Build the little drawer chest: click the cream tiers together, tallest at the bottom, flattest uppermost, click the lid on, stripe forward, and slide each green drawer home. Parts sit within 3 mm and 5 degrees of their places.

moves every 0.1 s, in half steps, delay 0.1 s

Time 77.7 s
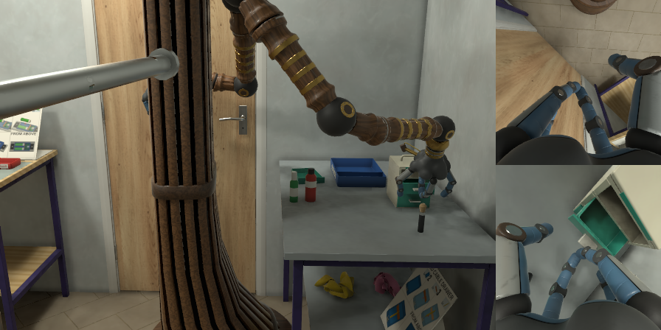C516 R653640652502591542600500496130t500425679i506501678m500575679r494500678e559557577 L395603790500600500499500400150t500585678i508500681m500415679r496500681e495559787

R500498539
R499498531
R499498522
R499498514e509494504
R499498506
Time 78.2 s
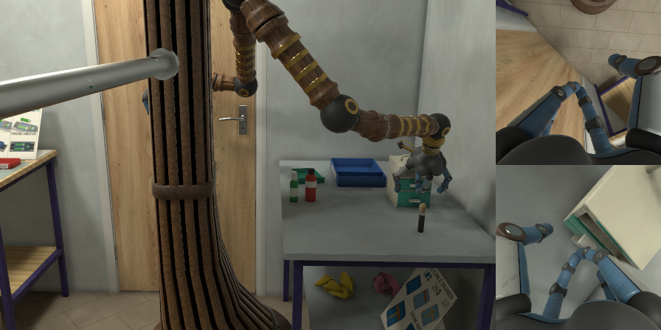C516 R653639663502591542600500496130t500425679i505501678m500575679r493500678e563556583 L395603790500600500499500400150t500585678i508500681m500415679r496500681e495559787

hold
hold
hold
R496498483
R497494464
R498470458
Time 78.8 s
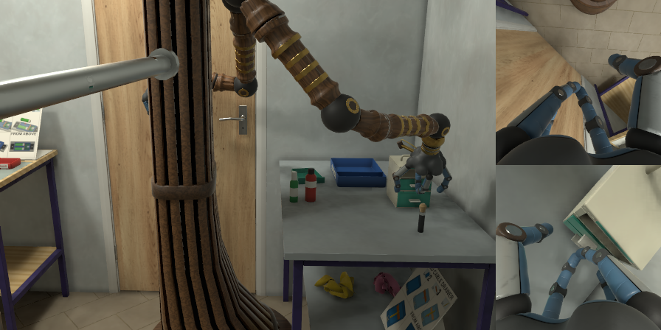C516 R653639662502591542600500496130t500425679i506501678m500575679r493500678e563556582 L395603790500600500499500400150t500585678i508500681m500415679r496500681e495559787

R497444464
R495418478498500501500e503490472
R493406496496498501500e514484477
R477410525494496500500e513486491
R454424552493496502500e511494507
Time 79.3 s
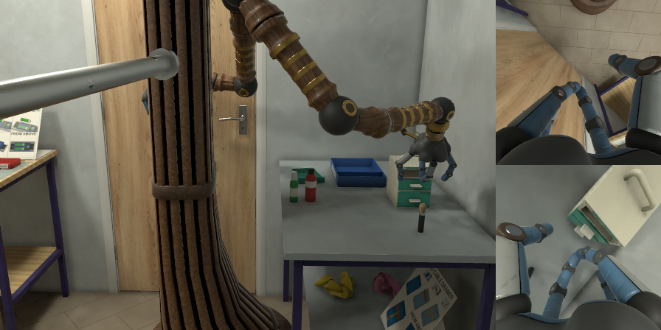C516 R653623655502591541600499496130t500425679i506501678m500575679r493500678e561556574 L395603790500600500499500400150t500585678i508500681m500415679r496500681e495559787

R435444579491496502500e507500522
R420460595489494501500e508504535
R412474604489494501500e510504544
R412482604489494501500e512502550
R412490604489494501500e513500557
